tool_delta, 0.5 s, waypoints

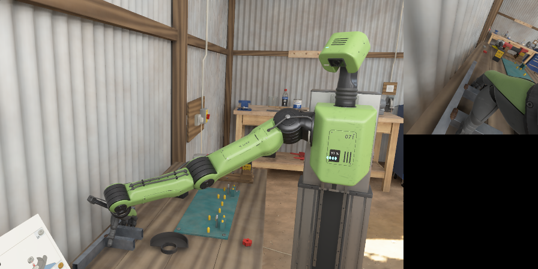R -276 578 1023, -21 98 7, 22 -2 97, 96, tips 15 -12 123, 21 106 124, 4 106 125, -13 107 122. Base. Camera 1405, 0 21 98, 100 -2 0

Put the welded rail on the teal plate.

R500500500499499500492t500505501i500490501m500490500r500490500 B500500501
